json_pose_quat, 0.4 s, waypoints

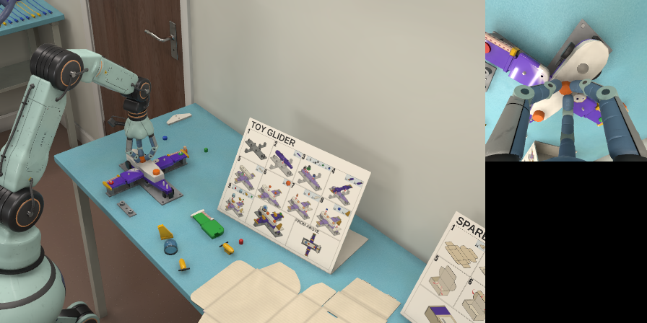R 430 151 74, 0 0 -100, 99 15 0, 15, tips 0 -16 147, 12 8 146, -12 11 146. Base. Camera -409 -1443 1300, 51 64 -57, 79 -62 0
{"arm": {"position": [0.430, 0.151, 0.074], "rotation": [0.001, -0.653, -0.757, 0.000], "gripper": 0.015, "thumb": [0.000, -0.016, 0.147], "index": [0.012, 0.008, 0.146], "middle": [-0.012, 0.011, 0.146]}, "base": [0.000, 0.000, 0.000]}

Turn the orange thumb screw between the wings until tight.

{"arm": {"position": [0.430, 0.151, 0.070], "rotation": [0.001, -0.654, -0.757, 0.001], "gripper": 0.025, "thumb": [0.000, -0.022, 0.147], "index": [0.017, 0.010, 0.146], "middle": [-0.017, 0.014, 0.145]}}
